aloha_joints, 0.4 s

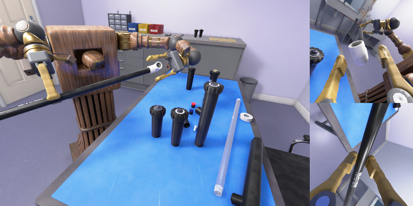R joints 98 51 99 121 60 81 -18, 527 -187 205, 70 7 -71, 71 -3 70, 20. L joints 92 57 88 88 -6 -58 143, 515 161 236, 3 -99 -11, -62 -10 77, 70. Torso joints 245. Camera 999 -163 418, -71 49 -50, 54 84 4
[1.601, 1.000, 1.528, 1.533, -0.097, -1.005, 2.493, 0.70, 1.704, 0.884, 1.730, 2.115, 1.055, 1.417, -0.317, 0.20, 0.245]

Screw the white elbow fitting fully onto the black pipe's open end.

[1.603, 0.995, 1.526, 1.538, -0.096, -0.994, 2.493, 0.70, 1.704, 0.885, 1.731, 2.116, 1.056, 1.416, -0.316, 0.00, 0.245]
